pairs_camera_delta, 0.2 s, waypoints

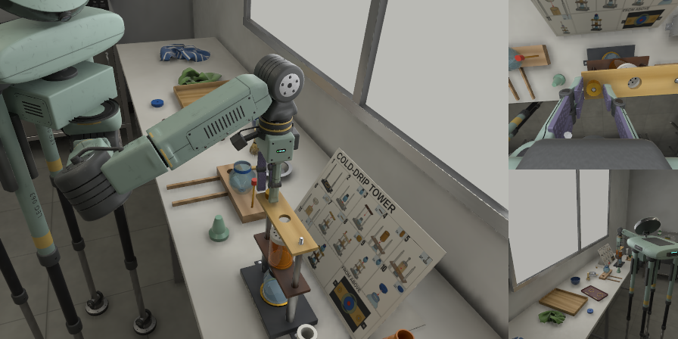R 34 40 841, -4 82 58, 28 56 -78, 33. Base. Camera 785, 4 -82 -57

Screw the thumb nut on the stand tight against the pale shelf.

position x=+0 y=+0 z=+0 rotation rx=-0.2 ry=-0.9 rz=-0.6 | base forward=+0 left=+0 turn_left=+0.0
